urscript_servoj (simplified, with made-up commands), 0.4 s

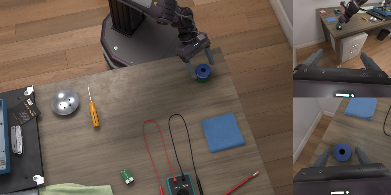R joints 29 64 -74 95 -7 -41 -78, 502 -369 812, 59 -20 -78, -32 -95 0, 76. L joints 7 69 -51 123 -20 8 -146, 345 65 958, 24 -85 -46, -97 -26 -3, 110. Torso joints 828. Camera 731 -1031 1969, -26 36 -90, 84 54 -4
right: servoj([0.5134, 1.1247, -1.2961, 1.6551, -0.1209, -0.7234, -1.3689])
right: rq_move(79)
left: servoj([0.1173, 1.2052, -0.8857, 2.1494, -0.3456, 0.1323, -2.5547])
left: rq_move(0)
set_torso([0.828])

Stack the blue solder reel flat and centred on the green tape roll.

right: servoj([0.4837, 1.3273, -1.2602, 1.9797, -0.1855, -0.8424, -1.2726])
